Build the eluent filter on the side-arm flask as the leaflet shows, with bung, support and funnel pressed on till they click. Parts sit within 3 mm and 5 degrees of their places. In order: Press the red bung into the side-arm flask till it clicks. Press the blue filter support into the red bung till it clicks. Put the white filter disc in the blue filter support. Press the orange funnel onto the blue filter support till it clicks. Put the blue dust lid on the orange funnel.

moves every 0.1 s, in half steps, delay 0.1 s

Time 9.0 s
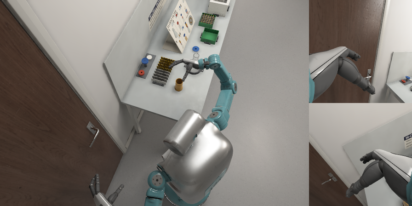C562 R520756431427538443437496578096t515488623i524605624m506606625e609802432 L439733276506556582589534470096t515512623i521394624m504394625e475782209

B566511506
B562510506
B558509506
B553508506
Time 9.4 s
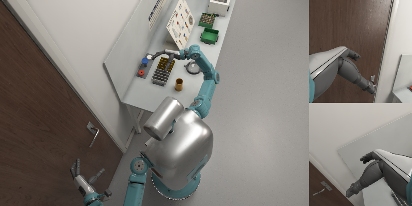C562 R494756449428538442436496576096t515488623i524605624m506606625e583802451 L417733293504557582590534472096t515512623i521394624m504394625e454782226

B547507505
B540506504
B533505503
B525504502
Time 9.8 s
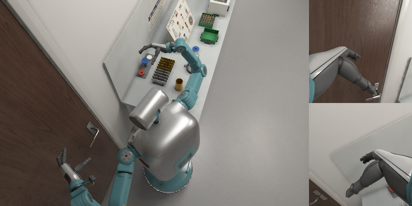C562 R475756462429538440434496575096t515488623i524605624m506606625e564802465 L400733304503557582590534473096t515512623i521394624m504394625e439782237

B516502501
B507501501
hold
hold
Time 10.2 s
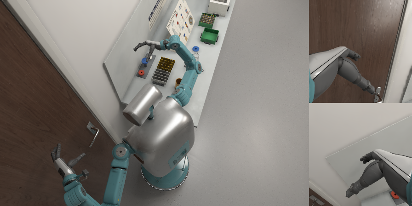C562 R468756466429538440434496575096t515488623i524605624m506606625e557802470 L394733308503557582590534474096t515512623i521394624m504394625e433782242

hold
hold
hold
hold
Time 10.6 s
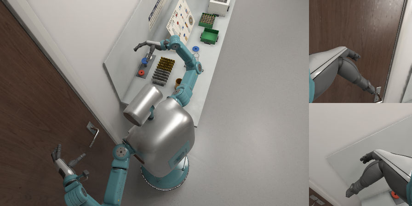C562 R469756466429538440434496575096t515488623i524605624m506606625e557802470 L395732308502556582590534474096t515512623i521394624m504394625e433782242

R482498485506496500500t500503501i500493501m500496500
R462496470513492498500t500509501i500488501m500491500
R441496455522488497500t500511501i500486500m500488500
R430498445527488494500t500512500i500489500m500488500
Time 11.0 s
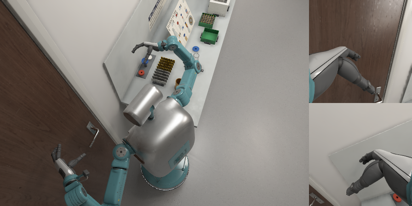C562 R464755462432542440431492572089t515494624i524596626m506600625e555800471 L395732308502556582590534474096t515512623i521394624m504394625e433782242

R426502439532488492500t500511500i500495500m500488500
R428506440535490491500t500504500i500497500m500498500
R438516445537492489500t501520500i499488500m500490499
R450524454535494489500t500502500i500499500m500499500
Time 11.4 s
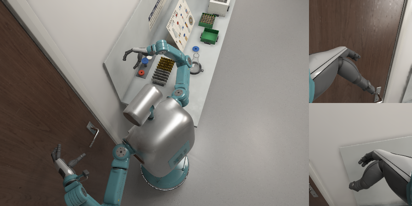C562 R449757449440559447425480563068t515505624i524587625m506589625e540794476 L395733308502557582590534474096t515512623i521394624m504394625e433782242

R464532464534494486500t501518499i500492500m500490499
R475538475535494484500t499494500i501504500m500501501
R484544484535492484500m500501500
R492550491533490484500
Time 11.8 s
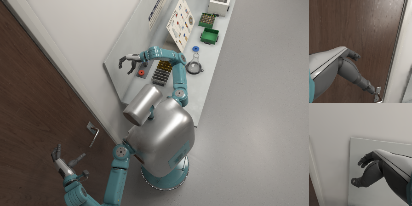C562 R443765443449577462420472553053t515515625i524582626m506583625e529789477 L394733308502557582590534474096t515512623i521394624m504394625e433782242

R499556502533490484500
R503562510532488481500
R509566518532486481500
R514568526529482482500
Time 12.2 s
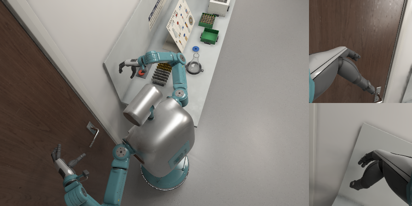C562 R443777444461590478412472539062t515508625i524585625m506585625e528789477 L395732308502556582590534474096t515512623i521394624m504394625e433782242

R519570532529480484500
R519572538527480484500
R519572542527478484500
R521572549526474486500
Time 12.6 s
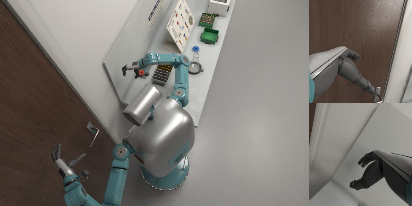C562 R447792452474596493405476521062t515508625i524585625m506585625e535794477 L395732308502556583590534474096t515512623i521394624m504394625e433782242

R522572554523472487500
R522572558523472489500
R521570562523470489500
R521568564522468491500
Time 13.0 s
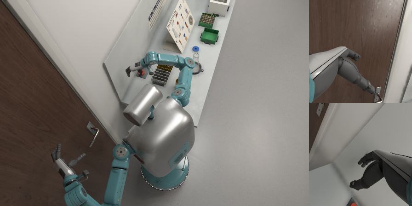C562 R452807464483598506402483498062t515508625i524585625m506586625e545798474 L395732308502556583590534474096t515512623i521394624m504394625e433782242

R518568565522466493500
R517568567519466494500
R514564570518466498500
R512562570517466499500
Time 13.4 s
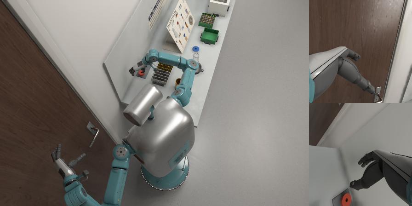C562 R455822478485598515404490472062t515508625i524585625m506586625e551801472 L395732308502556583590534474096t515512623i521394624m504394625e433782242

R512560570517464499500
R510560569517464499500
R505558565516464501500
R503556560514468503500
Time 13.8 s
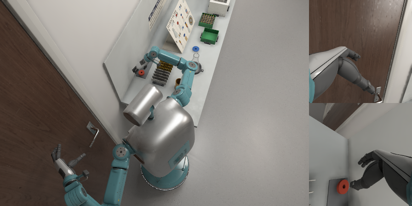C562 R457834493480595522415494448062t515508625i524585625m506586625e550805471 L395732308502556583590534474096t515512623i521394624m504394625e433782242

R501550547511474504500
R501542534509480503500
R500532519508488501500
R500524506
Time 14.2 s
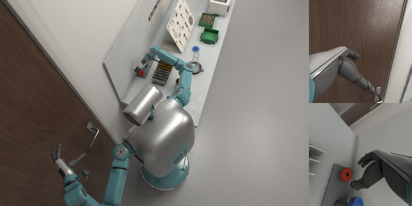C562 R457844502473593524425496434062t515508625i524585625m506586625e545810471 L395732308502556582590534474096t515512623i521394624m504394625e433782242

R500514500
R500508500
hold
hold
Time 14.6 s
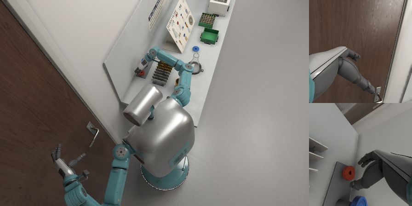C562 R457847502473593525426497433062t515508625i524585625m506586625e544811471 L395732308502556582590534474096t515512623i521394624m504394625e433782242

hold
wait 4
R502512501
R503526499499500502500
R503536499
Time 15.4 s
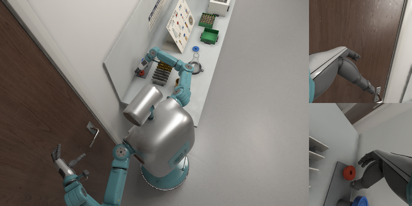C562 R457848502473593525426497433062t515508625i524585625m506586625e544811471 L395732308502556582590534474096t515512623i521394624m504394625e433782242

R503536499t500501500i500497500m500497500
R500526500t500503500i500495500m500495500
R500518500
R500508500t500503500i500495500m500495500
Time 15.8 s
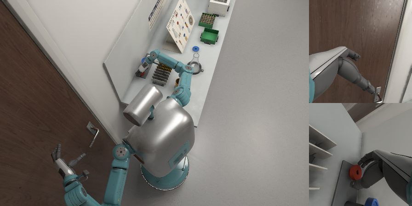C562 R457854502473593525426496433057t515510625i524582626m506582625e545814470 L395732308502556582590534474096t515512623i521394624m504394625e433782242

Rt500503500i500495500m500495500
Rt500503500i500495500m500495500
Rt500504500i500495500m500495500
Rt500504500i500495500m500495500
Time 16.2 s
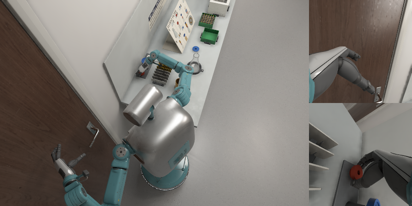C562 R457855502473593525426496433048t515513625i524576626m506576625e544814469 L395732308502556582590534474096t515512623i521394624m504394625e433782242

Rt500504500i500494500m500495500
Rt501505499i500498499m500499499
Rt501516497i499494498m500495498
Rt502525495i498490498m500491497
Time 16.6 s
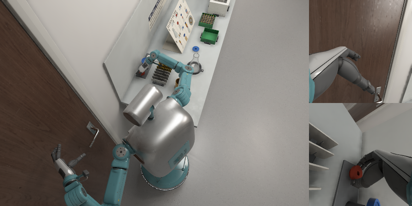C562 R457855502473593525426496433044t515514625i524573625m506574625e544814469 L395732308502556582590534474096t515512623i521394624m504394625e433782242

Rt502525495i498487498m500489497
Rt502526494i498485497m500486496
R500490500i499484496m500486496
R500474500i499485497
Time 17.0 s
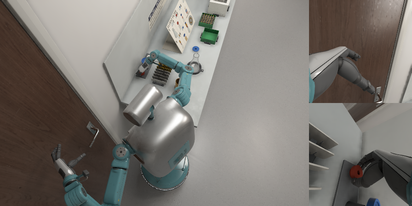C562 R457855502473593525426496433038t515518624i523572625m506572625e544814469 L395732308502556582590534474096t515512623i521394624m504394625e433782242

R502454501500502500500t501525494
R506436500500506500500
R518418504500514500500e525460508
R532406507500522500500
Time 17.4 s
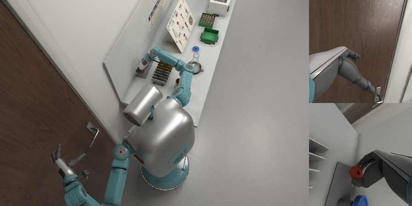C562 R458844503473593526424496435037t515518624i524570625m507571624e546811470 L395732308502556582590534474096t515512623i521394624m504394625e433782242

R544402508500528500500
R550404509500532500500
R556406509500534500500
R561408508498536499500
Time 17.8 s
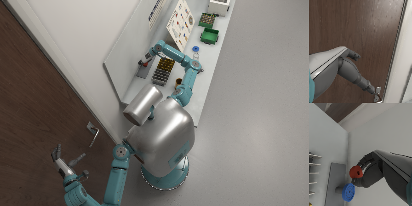C562 R468824505480593531412497453037t515518624i524570625m507571624e555801471 L395732308502556582590534474096t515512623i521394624m504394625e433782242

R565410507498538499500
R568414506500538500500
R571418503500538500500
R576420500500536500500
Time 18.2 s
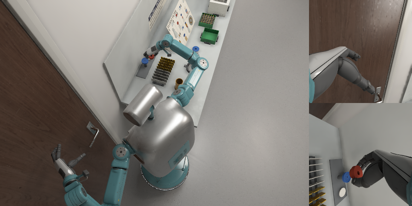C562 R482806506489593535402497478037t515518624i524570625m507571624e566791467 L395732308502556582590534474096t515512623i521394624m504394625e433782242

R580426500500536500500
R585432497500534500500
R592442497500532500500
R598452497500528500500e558448435
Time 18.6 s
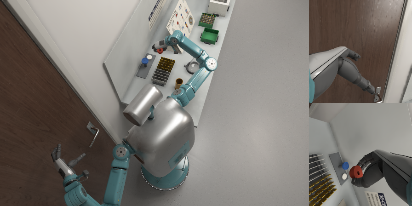C562 R499791506498593537400496504037t515518624i524570625m507571624e577780460 L395732308502556582590534474096t515512623i521394624m504394625e433782242

R604466499498522499500e557452426
R608480501498516499500e552460421
R611496504500510500500e545472422
R609510508
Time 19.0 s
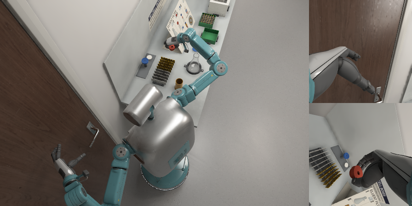C562 R521785507504593537402497518037t515518624i524570625m507571624e589770445 L395733308502556582590534474096t515512623i521394624m504394625e433782242

R608522511
R605534515500498500500
R602544518500496500500
R597550518499494497500
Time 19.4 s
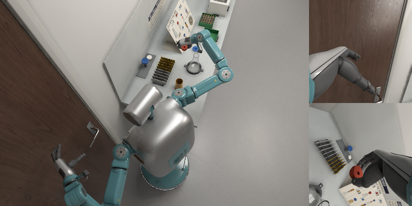C562 R544790509503593537402495518037t515518624i524570625m507571624e596770432 L395732308502556583590534474096t515512623i521394624m504394625e433782242

R590554520499492497500
R582558519501492498500
R568556519501494498500
R548548514t503526494i498488497m499489497
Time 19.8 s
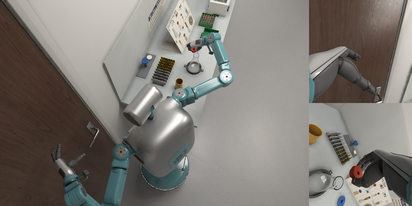C562 R562802514501593537401496513037t515518624i524570625m507571624e598774429 L395732308502556583590534474096t515512623i521394624m504394625e433782242

R528538510
R511528504
R504518501500500500500
R500510500
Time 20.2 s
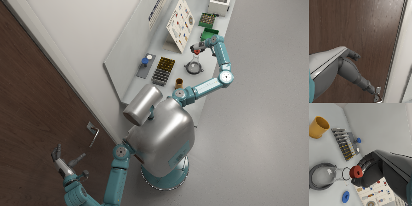C562 R567809515501593537401496512037t516518624i523571625m506571625e599776429 L395732308502556583590534474096t515512623i521394624m504394625e433782242

R500504500
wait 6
Rt501525494
hold
hold
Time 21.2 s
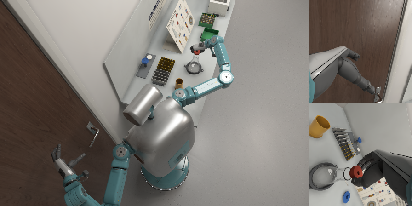C562 R567810515501593537401496512037t515518624i523571625m506571625e599777429 L395732308502556582590534474096t515512623i521394624m504394625e433782242

R501506498t503537487i498481494m500483494
R501512496t504545482i498477492m499479492
R501516496t505548480i497474491m499476491
R501518498i497474491m499476490
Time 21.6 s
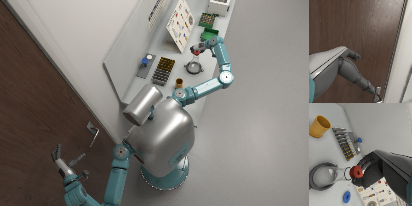C562 R567811515501593537401496512036t515519624i524570625m506571625e599777429 L395732308502556582590534474096t515512623i521394624m504394625e433782242

R501520498
R500520500
R500518500
R500518500
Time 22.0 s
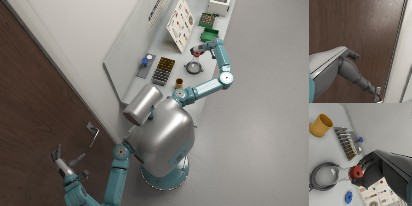C562 R567815515501593537401496512037t515518625i524570625m504570625e599778428 L395732308502556582590534474096t515512623i521394624m504394625e433782242

R500522500
R500524500
R500528500500500500500
R502534501
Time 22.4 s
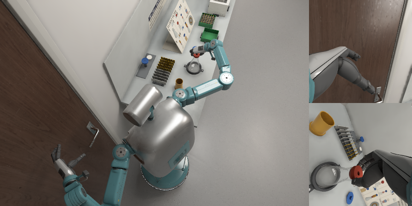C562 R567818515501593538401496512038t513517625i524571625m504570625e599779428 L394733307502556583590534474096t515512623i521394624m504394625e433782242

hold
R504532501
hold
R504528501
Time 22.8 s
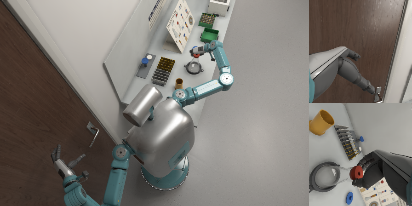C562 R567819515500592539401495513039t511516624i523570625m504570625e600779427 L394733307502556583590534474096t515512623i521394624m504394625e433782242

R504518501
R504506501
R502506501
R502506501
hold
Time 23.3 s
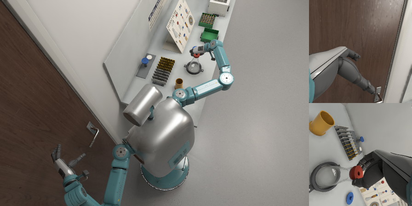C562 R567818515500593538401495512039t512516624i524570625m504570625e599779427 L394733308502556582590534474096t515512623i521394624m504394625e433782242

hold
R502500501
R502494501
R502490501
R500488500t506552479
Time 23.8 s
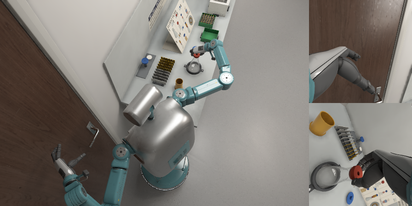C562 R567818515501593537401496512040t514516625i524571625m504570625e599779428 L395732308502557582590534474096t515512623i521394624m504394625e433782242

hold
hold
R501496498
hold
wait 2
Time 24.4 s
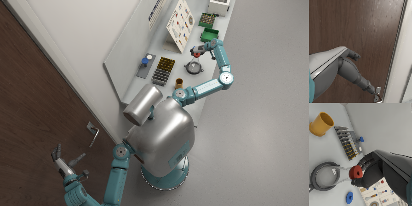C562 R567817515501593537401496512040t514516625i524571626m504570625e599778428 L395732308502557582590534474096t515512623i521394624m504394625e433782242

hold
R498500499t504551479
R498502499t502540487i498480494m501482493
R500504500t501515498i499493499m501493498
R500502500t501499500i500501500m499500500
Rt501499500i499502500m499501500
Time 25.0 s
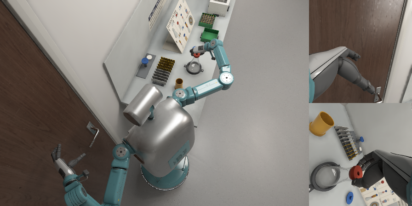C562 R567818515501593537401496512041t513515625i525571626m505571625e599779428 L395732308502556582590534474096t515512623i521394624m504394625e433782242

Rt500499500i500502500m499502500
Rt500499500i500502500m500502500
Rt500497500i500505500m500505500
Rt501495499i500510500m501510500
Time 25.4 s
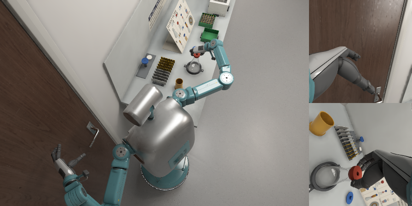C562 R567817515501593537401496512046t514512625i524574626m504573626e599779428 L395732308502556582590534474096t515512623i521394624m504394625e433782242

Rt501493499i500511499m502512499
Rt501497500
Rt501500500i500504500m501504500
hold
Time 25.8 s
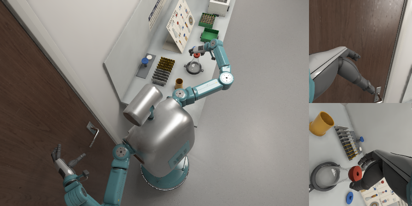C562 R567817515501593537401496512064t515506624i524585625m506585625e599779428 L395732308502556582590534474096t515512623i521394624m504394625e433782242

R500488500t500498500i500504500m500504500
R498466499500498500500
R480446504496494492500
R453438509491490482500
